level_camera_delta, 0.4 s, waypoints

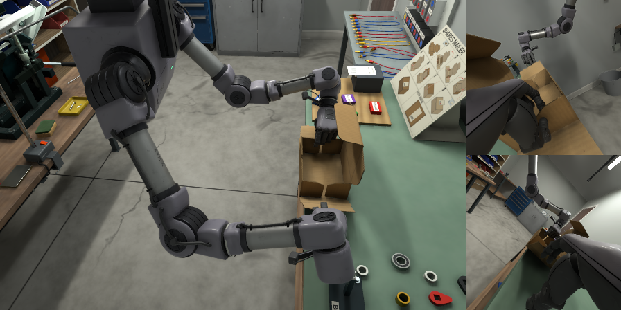R 193 749 517, 17 92 36, 7 -38 92, 74, tips 15 2 125, 25 92 126, 5 89 125, -11 40 66, -27 37 60. L 254 780 890, -16 96 -24, 9 25 96, 0, tips 16 -36 108, 21 -51 109, 5 -45 63, -12 -43 56, -28 -40 50. Base. Camera 1660, -4 67 74, 100 5 0

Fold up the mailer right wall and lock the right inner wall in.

R507468557515499507502t500500500i500500500m500503500r500500499l500501500 L498504501500500500500t500494498i499509495m500500500r500500500l500501501 B500500500
